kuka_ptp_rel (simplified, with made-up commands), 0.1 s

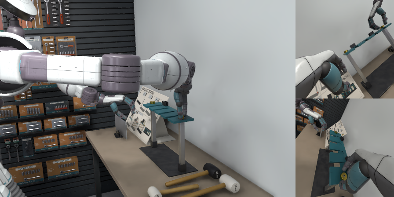R joints 106 50 -94 93 101 -49 -22, 767 -181 296, 0 -1 -100, 52 85 -1, 35, tips 21 30 153, 30 86 155, 5 85 155. L joints 86 73 -103 125 -25 -41 105, 645 257 205, 55 -15 -82, -80 21 -57, 34, tips 21 -31 153, 29 -85 154, 6 -85 154. Torso joints 513. Base. Camera 114 -1455 693, 35 91 -22, 93 -37 -4

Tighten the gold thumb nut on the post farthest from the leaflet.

R: PTP_REL {A1 -3.20, A2 -1.81, A3 5.63, A4 -2.89, A5 1.20, A6 -6.84, A7 -8.97}
R: GRIP(35.7)
L: PTP_REL {A1 0.11, A2 0.15, A3 0.04, A4 0.16, A5 0.02, A6 0.01, A7 -0.04}
